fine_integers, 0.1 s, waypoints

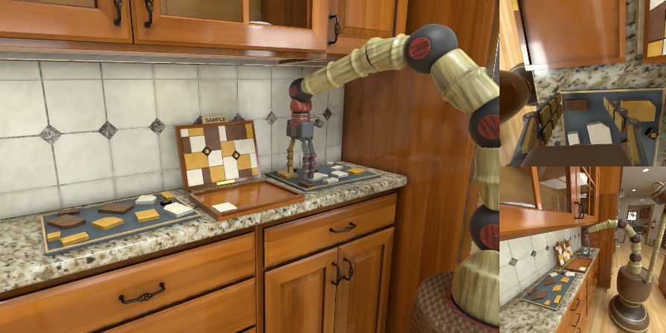R 621 -131 61, 1 1 -100, 93 -37 0, 86. Base. Camera 39 847 351, 62 -75 -23, -77 -63 -2
62110,-13104,6090,-25976,-17634,-157,8646,0,0,0

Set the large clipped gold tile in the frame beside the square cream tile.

63782,-15490,6161,-25734,-18081,-54,8647,87,51,-1
